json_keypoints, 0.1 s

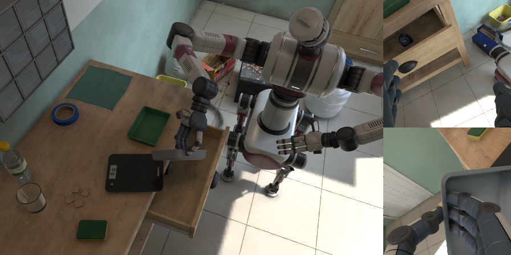R 746 -332 339, 79 1 -62, -30 -86 -40, 0, tips 0 -9 143, 23 5 146, 0 5 146, -23 4 146. L 464 32 217, -7 -80 -60, -83 38 -41, 126, tips 0 76 145, 23 -74 147, 0 -74 147, -23 -74 147. Camera 1375 -173 1301, -60 -14 -79, -32 94 8
{"right": {"points": [651.4, -333.5, 413.3, 749.0, -323.9, 343.3, 742.9, -341.1, 335.3], "thumb": [0.0, -9.5, 143.5], "index": [23.0, 5.0, 145.9], "middle": [0.0, 4.8, 145.7], "ring": [-23.0, 4.4, 145.6]}, "left": {"points": [472.7, 127.9, 288.6, 403.7, 60.2, 186.7, 524.8, 4.4, 246.4], "thumb": [0.0, 75.7, 144.9], "index": [23.0, -74.1, 146.5], "middle": [0.0, -74.1, 146.5], "ring": [-23.0, -74.1, 146.5]}}

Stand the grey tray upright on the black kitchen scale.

{"right": {"points": [673.2, -345.8, 427.3, 759.7, -333.3, 344.4, 754.2, -351.6, 338.3], "thumb": [0.0, 19.0, 125.3], "index": [23.0, -12.1, 136.9], "middle": [0.0, -11.9, 137.0], "ring": [-23.0, -13.0, 136.2]}, "left": {"points": [472.5, 128.1, 289.1, 403.5, 60.4, 187.1, 524.5, 4.6, 246.9]}}
